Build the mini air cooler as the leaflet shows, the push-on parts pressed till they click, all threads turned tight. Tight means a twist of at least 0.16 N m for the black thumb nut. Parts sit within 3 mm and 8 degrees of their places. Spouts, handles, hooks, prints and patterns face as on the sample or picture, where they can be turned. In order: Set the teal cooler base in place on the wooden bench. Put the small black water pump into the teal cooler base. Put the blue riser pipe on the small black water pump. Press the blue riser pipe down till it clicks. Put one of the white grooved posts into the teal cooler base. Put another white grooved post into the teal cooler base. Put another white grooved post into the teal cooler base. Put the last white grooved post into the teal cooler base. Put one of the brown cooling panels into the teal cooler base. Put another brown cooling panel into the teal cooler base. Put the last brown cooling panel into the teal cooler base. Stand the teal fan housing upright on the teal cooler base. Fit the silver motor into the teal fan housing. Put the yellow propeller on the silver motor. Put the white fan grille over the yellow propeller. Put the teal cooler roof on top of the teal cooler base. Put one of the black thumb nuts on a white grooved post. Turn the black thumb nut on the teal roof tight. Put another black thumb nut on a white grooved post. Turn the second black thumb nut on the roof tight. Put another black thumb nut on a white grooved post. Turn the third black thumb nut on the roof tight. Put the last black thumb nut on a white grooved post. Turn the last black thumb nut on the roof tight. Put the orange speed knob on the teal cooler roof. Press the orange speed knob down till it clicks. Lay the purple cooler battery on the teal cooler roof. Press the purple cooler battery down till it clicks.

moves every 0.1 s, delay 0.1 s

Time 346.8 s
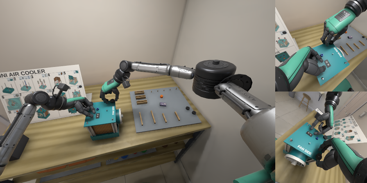C542 R466612355499600500402499482035t514521625i524570626m506570625r490540566l478539559e557548318 L445613333559578478497475403005t515468624i516440625m506456574r490460566l478461559e407593240 E486541

R493501492t500503500
R487501486
R479502489t500504499
R474502501t500508499
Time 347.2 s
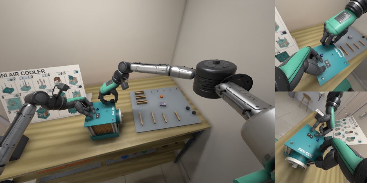C542 R464612352499600500402499482038t515517625i524570626m506570625r490540566l478539559e557547318 L445613333559578478497475403005t515468624i516440625m506456574r490460566l478461559e407593239 E486541

R478502516t498510499 Li492466500
R490502527t495509499
R507502527t493504499
R518503517t496500499e509499501
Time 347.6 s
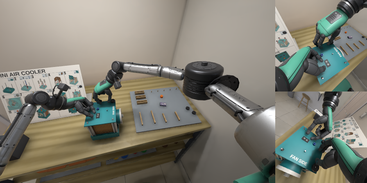C542 R457612355499600500402499482028t517527624i524570626m506570625r490540566l478539559e549549318 L446613333559577478496475403006t515468624i516439625m506456574r490460566l478461559e407593240 E486541

R522502502t498497500e524495502
R518501489t500496501
R505502480t502494501 Li492466502
R494502477t506496501 Li492467502
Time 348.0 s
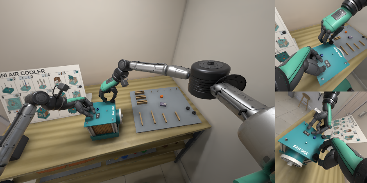C542 R465613357499600501402499482028t509527623i524570626m506570625r490540566l478539559e555548317 L446613332559577477496474403005t515468624i516440624m506456574r490460566l478461559e407593239 E486541

R490502484t508500501
Rt508507500
Rt505508500
Li492466500
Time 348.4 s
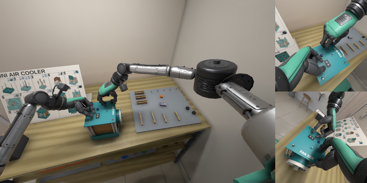C542 R464613350499600501402500482036t515519625i524570626m506570625r490540566l478539559e558547318 L445613333559578478497475403005t515468624i516440625m506456574r490460566l478461559e407593240 E486541

Rt501505499
R492501503t500503499
R481501505t499502499
R478501513t498501500
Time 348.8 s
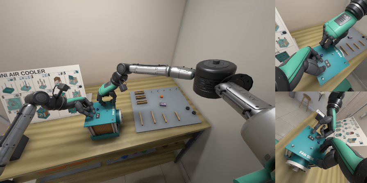C542 R463613350499600500402499482031t518525624i524570626m506570625r490540566l478539559e557547318 L445613333559578478497475403005t515468624i516440624m506456574r490460566l478461559e407593239 E486541

R485502523t496501500
R500502526t496499500
R514503521t496497500
R517502514 Li492467501
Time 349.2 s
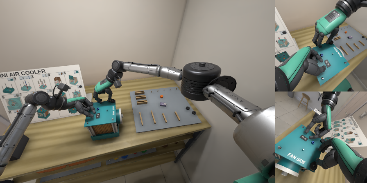C542 R458613356499600500402499482028t516527624i524570626m506570625r490540566l478539559e548549317 L446613333559577478496475403005t515468624i516439624m506456574r490460566l478461559e407593240 E486541

R510502507t500495501
Rt501497501
Li492467501
Rt501500500
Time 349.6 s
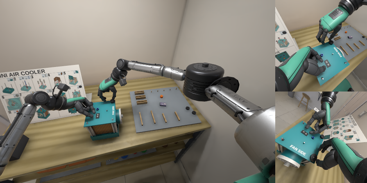C542 R462613359499600500402499482032t514523624i524570626m506570625r490540566l478539559e550550317 L445613333559578478497475403005t515468624i516440624m506456574r490460566l478461559e407593239 E486541

hold
R499502500 Li492468501
R499502498
R500501497e506496501
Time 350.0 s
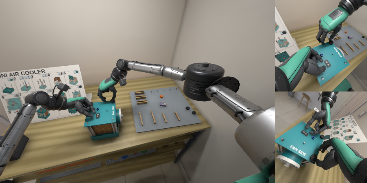C542 R462613359499600500402499482032t515523624i524570626m506570625r490540566l478539559e550550317 L445613333559578477496475403005t515468624i516440624m506456574r490460566l478461559e407593239 E486541

R502501498e507495501
R504501498t503501500 Li492468502
R504502497t505501500
R503502496
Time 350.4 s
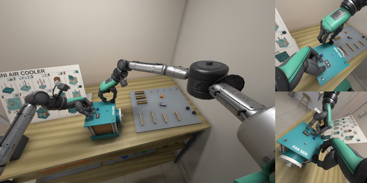C542 R463613357499600501402499482032t511523624i524570626m506570625r490540566l478539559e553548317 L446613333559577477496475403005t515468624i516440624m506456574r490460566l478461559e407593239 E486541

R502502495t507501500
R500501494
R499501494t508503500
R497501494t507505500
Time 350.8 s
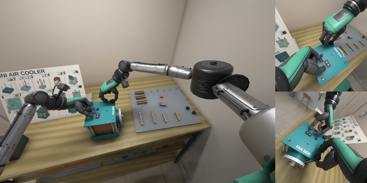C542 R465613355499600501402500482036t514519624i524570626m506570625r490540566l478539559e555548318 L445613333559578477497474403005t515468624i516440624m506456574r490460566l478461559e407593239 E486541

R496502495t506507500
R495502495t503508500 Li492467501
R494501496t501509499
R493501497t499510499
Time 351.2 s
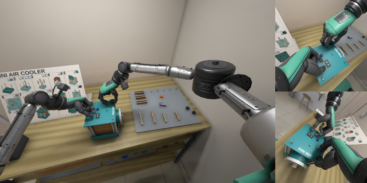C542 R464613353499600500402500482036t519520625i524570626m506570625r490540566l478539559e557548318 L445613333559578478497475403005t515468624i516440624m506456574r490460566l478461559e407593239 E486541

R492502499
R491502500t497509498
R491501501t495508498
R491501502
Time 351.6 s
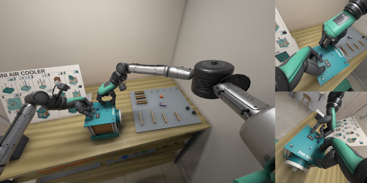C542 R462613351500600500402500482030t521526624i524570626m506570625r490540566l478539559e556548318 L445613333559578478497475403005t515468624i516440624m506456574r490460566l478461559e407593240 E486541

R492501504t494502499
R492501506t493501499
R493501507t493499500
R494502507t493497501
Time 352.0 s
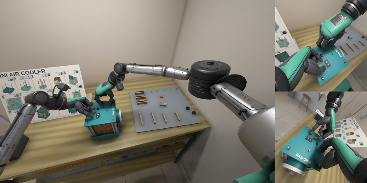C542 R460613351499600500402499482025t518530623i524570626m506570625r490540566l478539559e554548318 L445613333559578478497475403005t515468624i516439624m506456574r490460566l478461559e407593240 E486541

R495502508t495495501
R496502509t496493501
R497502510t496492501
R498503510t497492501
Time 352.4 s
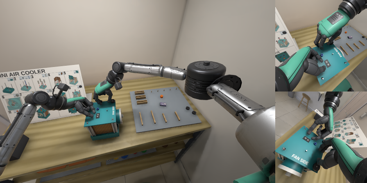C542 R458613353499600500402499482026t514529623i524570626m506570625r490540566l478539559e551548318 L446613333559578478496475403005t515468624i516439624m506456574r490460566l478461559e407593240 E486541

R499503510t498492501
R501503509t499491501
R502503509t500491501
R503503509t501491501
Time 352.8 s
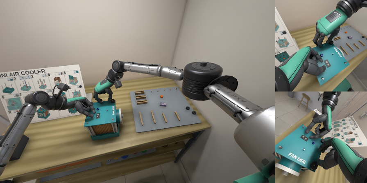C542 R458612355499600500402499482029t512527624i524570626m506570625r490540566l478539559e549549317 L446613333559577478496475403005t515468624i516440624m506456574r490460566l478461559e407593240 E486541

R504503508t501490501
R506503507t502491501
R507503506t503491501
R507503505
